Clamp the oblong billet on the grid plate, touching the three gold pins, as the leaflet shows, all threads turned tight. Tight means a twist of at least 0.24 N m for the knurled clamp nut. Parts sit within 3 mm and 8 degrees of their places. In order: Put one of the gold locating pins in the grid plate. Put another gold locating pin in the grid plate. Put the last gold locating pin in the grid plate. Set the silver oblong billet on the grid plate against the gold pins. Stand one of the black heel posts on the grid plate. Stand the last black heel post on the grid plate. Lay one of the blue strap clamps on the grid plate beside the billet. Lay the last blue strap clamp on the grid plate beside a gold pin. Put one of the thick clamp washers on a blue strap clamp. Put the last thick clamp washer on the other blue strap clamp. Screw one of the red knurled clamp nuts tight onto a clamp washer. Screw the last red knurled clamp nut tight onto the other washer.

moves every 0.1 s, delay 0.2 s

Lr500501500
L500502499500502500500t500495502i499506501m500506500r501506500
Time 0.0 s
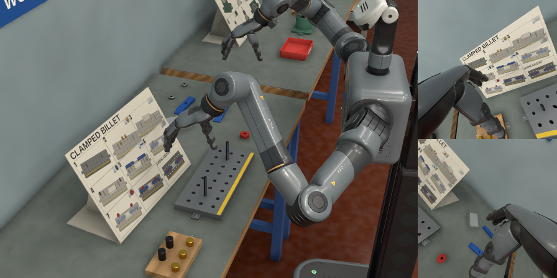C535 R527719687500600500402500519096t517487622i529606624m506607625r482607621e602706747 L487726568501600500598499482096t517513622i529394623m506393625r482393621e560737516

L500505496500504500500t500489502i499511501m500512500r501512500e507499494
L500510492500508500500i499511501m500512500r501512500e514498489
L500516488500513500500t500489500i499512500m500512500r501512500e517503489
L499520486500516500500t500490500i499512500m500512500r501512500e517510492
L499521485500517500500t500490500i499511500m500512500r501512500
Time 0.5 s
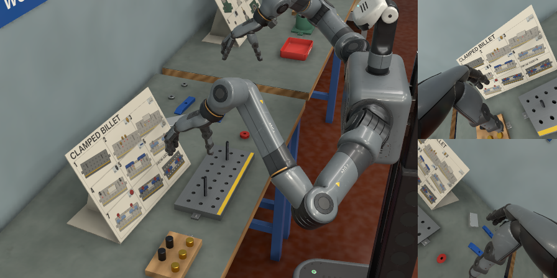C535 R527719687500600500402500519096t517487622i529606624m506607625r482607621e602706747 L487730565501600500596499473081t517502624i528405625m506405625r483405621e563737513

L499521485500517500500t500488500i499511500m500512500r501512500
L499522485500518500500t500489500i499511500m500512500r501512500
L499522484500518500500t500490500i500505500m500505500r500505500
L499522485500517500500t500492500i500505500m500505500r500505500
L499522485500517500500t500497500i500504500r500502500
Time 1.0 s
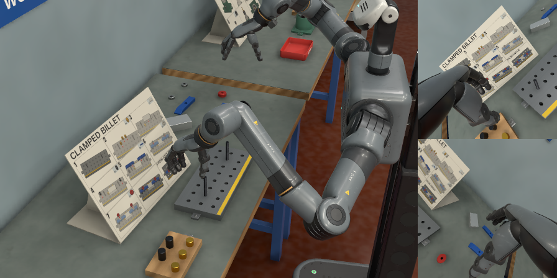C535 R527719687500600500402500519096t517487622i529606624m506607625r482607621e602706747 L486742557501600500582500443047t517486624i526423625m506423625r485423621e570744511

L499521485500518500500t501486497i499512498m500507499
L499522485499518500500t500500499i500501500m500501500
L499522484499518500500t499500500
L499522484500518500500t499505501
L499522485500517500500
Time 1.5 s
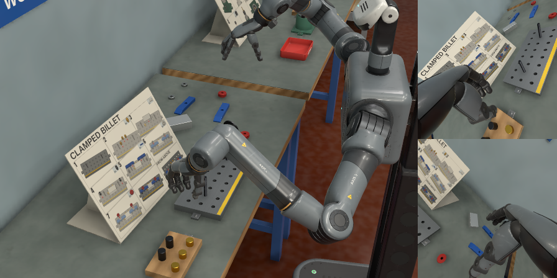C535 R527719687500600500402500519096t517487622i529606624m506607625r482607621e602706747 L486754549500600500558500419031t517476623i526430624m506428624r485426621e573748511

L499523485500517500500
L499524485500518500500
L499528485500517500500
L499533486499515500500
L499532490499511500500
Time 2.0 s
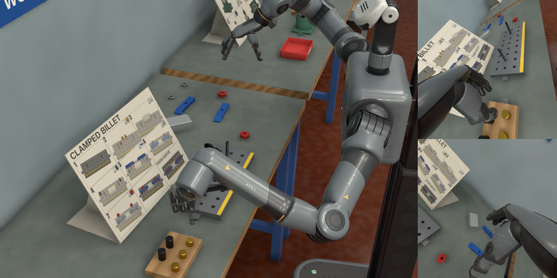C535 R527719687500600500402500519096t517487622i529606624m506607625r482607621e602706747 L485767540500600501528501404037t517480623i526427625m506426625r485426621e571749513

L500524496500505500500
L500513499
hold
hold
L500502500t500499500i500501500m500501500r500501500
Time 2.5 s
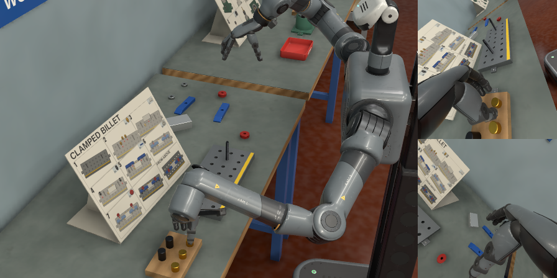C535 R527719687500600500402500519096t517487622i529606624m506607625r482607621e602706747 L485779537500600501515501401037t517480623i526427625m506426625r485426621e570751515

L501508501t500493500i499507500m500506500r501506500
L502515501t500488500i499512500m500512500r501512500
L502516501t500491500i499509500m500509500r501509500
L501513500499500500500t501491498i500505498m500503499r501506500
L500507500t500501500i500502500m500502500
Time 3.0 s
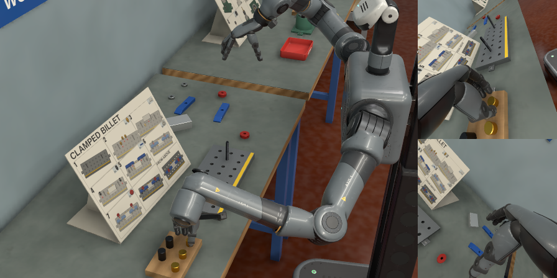C535 R527719687500600500402500519096t517487622i529606624m506607625r482607621e602706747 L485784537500600500515500401021t517472624i525435625m506434625r486434621e571753515

Lt501494498i500506498m500503499r501506500
L500501500t502481494i499513496m500507498
L500500500t504468486i498519492m500510496
L500492500t504467485i498519492m500510496
L500482502500501500500i498520492r500501500
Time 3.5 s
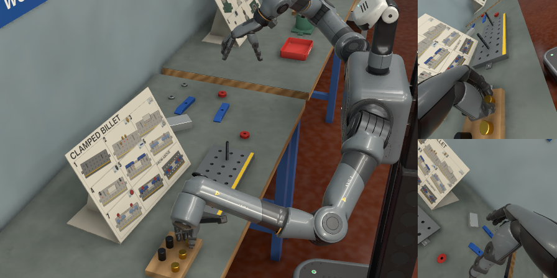C535 R527719687500600500402500519096t517487622i529606624m506607625r482607621e602706747 L486787537500600500515500401014t517468623i525439624m506437624r486442621e572754515

L503470510500505500500m500512495
L505462519500510500500t505471487i498519493m500512495
L506465528500515500500t505475489i499518493m500511495e488482498
L507473534501518500500t504478491i499516494m500510496e488477496
L508480535501519500500t504481493i499513495m500509496e488476497
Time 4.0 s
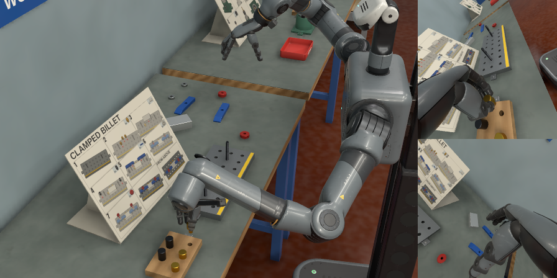C535 R527719687500600500402500519096t517487622i529606624m506607625r482607621e602706747 L487773543500600500505500400012t516466622i525439624m506436625r487443621e569750515

L508484535501519500500t503483495i499512496m500508497e485479501
L508486536501519500500t503485495e484484505
L508487536500519500500t503485495i499511496m500507497e483484507
L507487536500519500500t503486495i499510497e481482509
L507488536501519499500t502485495e482482510
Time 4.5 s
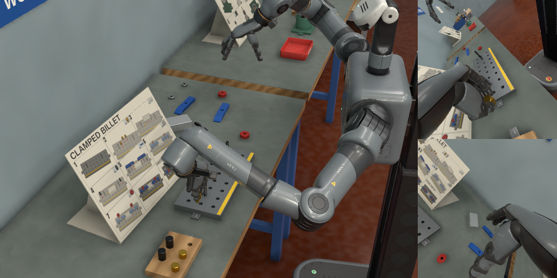C535 R527719687500600500402500519096t517487622i529606624m506607625r482607621e602706747 L491763562500600500469500405013t516467623i525439624m506437625r487443621e562739515

L508490535501519499500t502483494i499512496m500507497e482485512
L508492535501518500500t503480493i499513495m500508497e481488515
L508496536501518500500e482489516
L508502536501519500500e482487517
L507513535500519500500e483496520
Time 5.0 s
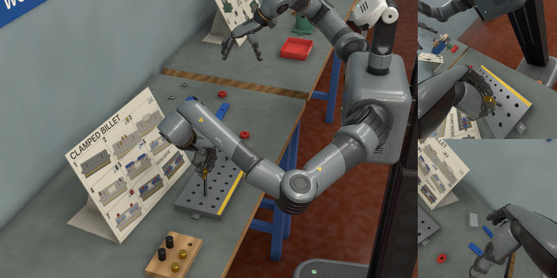C535 R527719687500600500402500519096t517487622i529606624m506607625r482607621e602706747 L496758582501600501438501422013t517467623i525439624m506437624r487443621e551731521

L506524533500517499500e485500520
L504537523500511499500e491506514
L502543512501506500500
L501537504501503500500
L501524501t503481494i499512496
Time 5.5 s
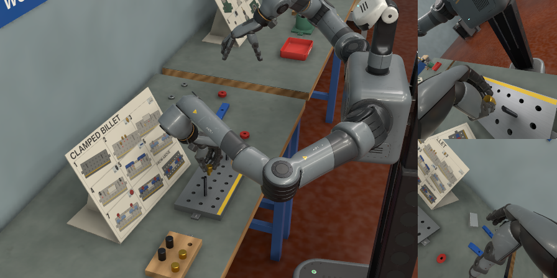C535 R527719688500600500402500519096t517487622i529606624m506607625r482607621e602706747 L499771598502600500418502443013t517467623i525439624m506437624r487443621e543729531

L501511500500500501500
hold
L500499500
Lt503484494i499511496
Lt502485495i499510497m500507497
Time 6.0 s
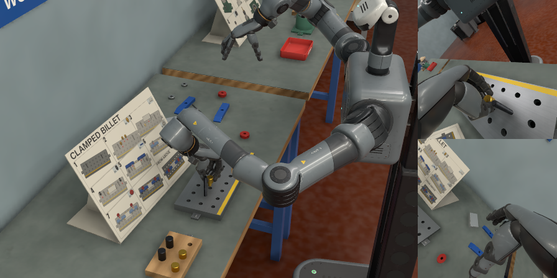C535 R527719687500600500402500519096t517487622i529606624m506607625r482607621e602706747 L500780598502600501417502444013t517467623i525439625m506437624r487443621e544734532

L500503499500500499500t502486496
L500507498500500498500t502485495
L500509499i499510496
L500509500
L500510500
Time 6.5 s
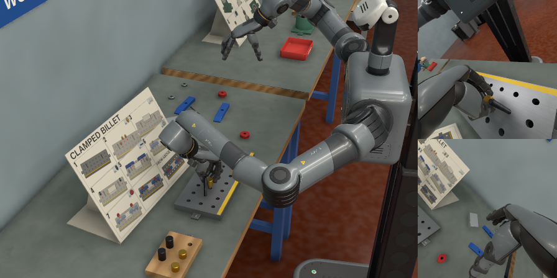C535 R527719687500600500402500519096t517487622i529606624m506607625r482607621e602706747 L500782598504600501417504444013t517468623i525439625m506437624r487443621e544735533

L500510500t502483495
L500506500t503481493i499512496m500508496
hold
hold
Lt502486495i499510497m500506497
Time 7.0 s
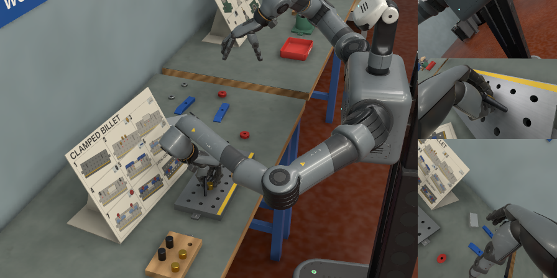C535 R527719687500600500402500519096t517487622i529606624m506607625r482607621e602706747 L500786598504600501417504444013t517467623i525439624m506437624r487443621e544737533

L500499500t500495499i500503499m500502499
Lt500501500i500499500m500499500r500499500
L500497500t500501500m500499500r500498500
L500491500t500502500i500498500m500498500r500497500
L500483500t500502500i500498500m500498500r500497500
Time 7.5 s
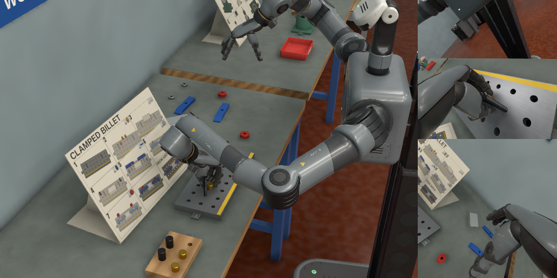C535 R527719687500600500402500519096t517487622i529606624m506607625r482607621e602706747 L500786598504600501417504444016t517469623i525437625m506436624r487443621e544736533

L500469499t500506500i501494500m500494500r499493500
L500458497500499500500t500510500i501491500m500492500r499491500
L499453491500498500500i501492500r499490500e500478493
L497455482500496500500r499491500e502476490
L493463470500494500500e507473485
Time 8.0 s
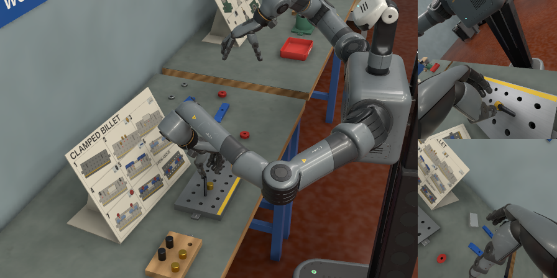C535 R527719687500600500402500519096t517487622i529606624m506607625r482607621e602706747 L499770597503600501418503444031t517476623i526430625m506429624r486434621e543732532

L491473460500492500500t500501501i500499500e511476482
L489485454500491500500e514484481
L488495452500490500500
L488501451500490500500
L488506451499490500500
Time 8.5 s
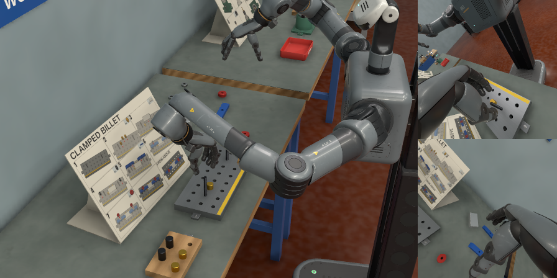C535 R527719687500600500402500519096t517487622i529606624m506607625r482607621e603705747 L494755577502600502426503433037t516480624i526427625m506427624r485427621e548719523

L489511451499490500500
L488512451499490501500
L488513451499490501500e505498495
L488514453499490501500e502498498
L489517454499490501500
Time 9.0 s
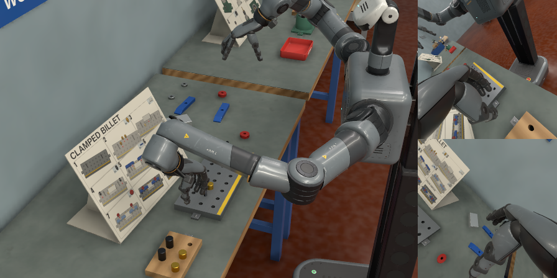C535 R527719687500600500402500519096t517487622i529606624m506607625r482607621e602706747 L487760550501600501441502420037t516480624i526427625m506427624r485427621e554719517

L490521456500491501500
L491529463500493500500
L492534473499495500500
L495529486
L499520496499499501500
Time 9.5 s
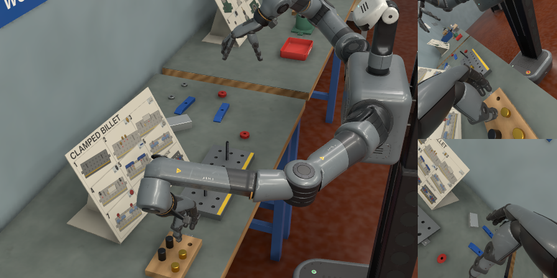C535 R527719687500600500402500519096t517487622i529606624m506607625r482607621e602706747 L482772527501600502455502411037t516480624i526427625m506427624r485427621e553721518

L500510501
hold
L500500500
L500500500
L500501500t500496500i500503500m500502500r500503500
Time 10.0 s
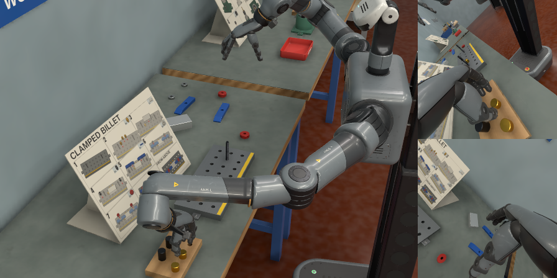C535 R527719687500600500402500519096t517487622i529606624m506607625r482607621e602706747 L481779525500600501456501410037t516480624i526427625m506427624r485427621e551725520

L500507500t500490500i499508500m500508500r501509500
L500515500499500499500t500487500i499512500m500511500r501512500
L500517500t500498499i499505500m500505500r500505500
L500514501t501490497i500505498m500502499r500505500
L500507500t500498500i500501500m500502500
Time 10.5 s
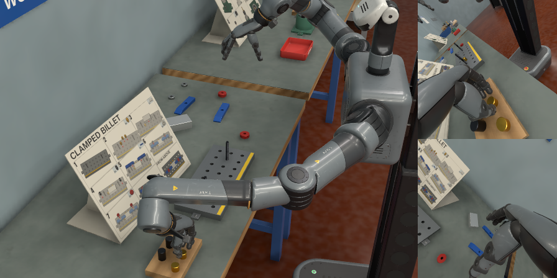C535 R527719687500600500402500519096t517487622i529606624m506607625r482607621e602706747 L481784525501600500456500410019t516470624i525435625m506435624r486436621e551726521

Lt501495499i500504499m500502500r500505500
L501501500t502486495i499511497m500505498
L500500500t503477491i499515495m500507497
L500493500
L500485502i499515495m500507498r500501500
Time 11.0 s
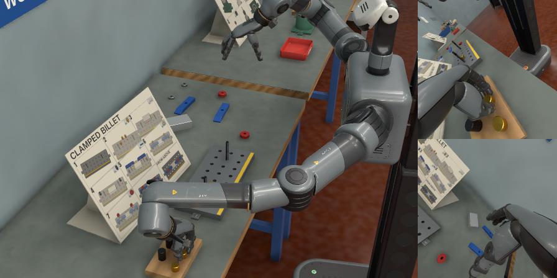C535 R527719687500600500402500519096t517487622i529606624m506607625r482607621e602706747 L481787525501600500456500410014t517468623i525438624m506436624r486441621e551728521

L502473509t504478492m500508497e506486492
L504465519t504477491i499516495m500509497r500501500
L505469532r500501500
L506478543t505474489i499517493m500510496
L507487548501500500500t505473489i499518493m500511496
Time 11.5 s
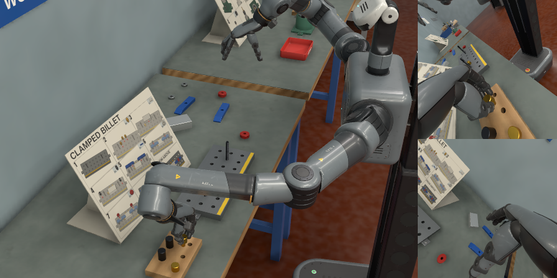C535 R527719687500600500402500519096t517487622i529606624m506607625r482607621e602706747 L482775531501600499456500410013t516466622i525438624m506436624r486442621e553723518

L508491550t505474489i499517493m500510496
L508493550t506476490i499516494e499497500
L507493551t506478491i499515494m500509496
L507493550t505479493i499514495m500509497
L507494551t505480493i499513495m500508497
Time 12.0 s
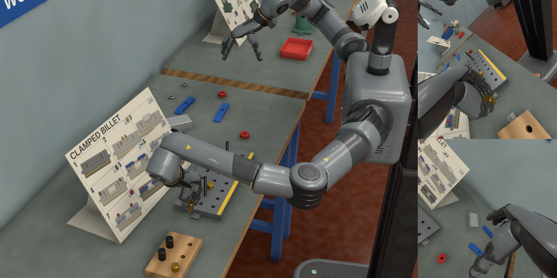C535 R527719687501600500402500519096t517487622i529606624m506607625r482607621e602706747 L486768557501600500456500410012t515466622i525439624m506436624r486443621e556721515

L507494551t504481493
L507494550501500500500t504482494i499512496m500507497
L507496550t504483494e487502513
L507498550502500500500e487502514
L507504550i499512496
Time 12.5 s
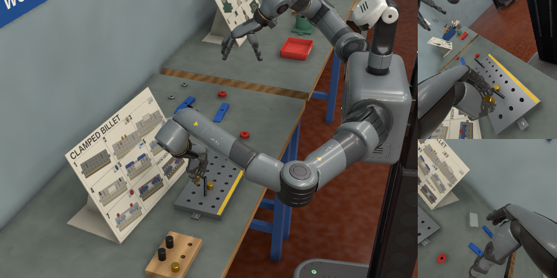C535 R527719687500600500402500519096t517487622i529606624m506607625r482607621e602706747 L490765585501600500456501410013t516467623i525438624m506437624r486443621e551723520

L507511547
L506523537t504481493i499513495
L504532526
L502530512
L500521503
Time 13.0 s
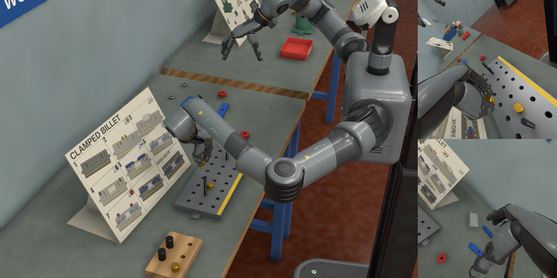C535 R527719688500600500402500519096t517487622i529606624m506607625r482607621e602706747 L494772609501600501456502410013t517467623i525438624m506437624r487443621e545727529

L500510499
Lt504480493i499514495m500508497
hold
hold
L500503500500500499500
